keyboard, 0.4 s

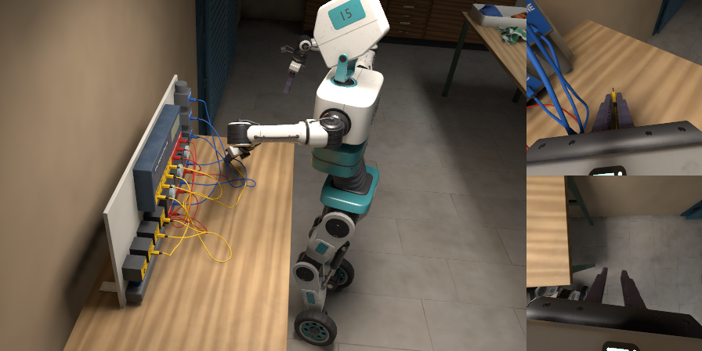R 179 1083 2198, -24 97 6, 26 0 97, 32. L -87 1241 1795, -42 77 49, 76 0 65, 12. Base. Camera 1274, 3 59 80, 100 -6 0

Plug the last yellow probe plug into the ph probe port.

L> d36 r37 s6 k4 q4 l5 x12
